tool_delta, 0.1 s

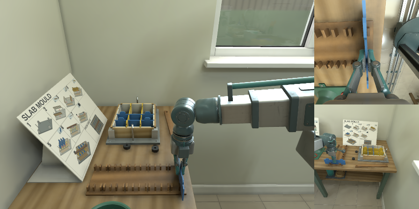R 83 518 525, 0 100 -1, 100 0 2, 3. Base. Camera 567, 0 45 89, 100 -1 0

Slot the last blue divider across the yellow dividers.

R500500498500500500497 B500500500
